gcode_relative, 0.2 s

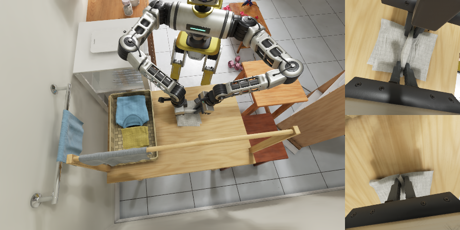R 445 -2 15, -2 7 -100, -93 -38 -1, 13. L 414 89 17, 16 -40 -90, -93 -37 0, 12. Base. Camera 829 60 885, -38 -10 -92, -26 97 0

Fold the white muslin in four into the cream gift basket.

T1 G91 G1 X0.0 Y-1.0 Z1.1 A0.0 B0.0 C0.0 S6.5
T2 G91 G1 X-0.1 Y0.0 Z0.0 A0.1 B-0.3 C0.0 S6.1
